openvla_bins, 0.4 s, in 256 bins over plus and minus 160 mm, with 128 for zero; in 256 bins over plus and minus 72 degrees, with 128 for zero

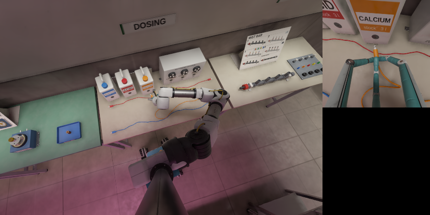R -65 -74 1114, -26 -16 95, 96 6 28, 8, tips 0 -7 200, 9 6 200, 11 -7 186. Base. Camera 1078, 0 -36 -93

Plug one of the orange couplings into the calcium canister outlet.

113 117 135 127 137 148 8 128 128 128 128 128 128 128 128 128 128 128 128
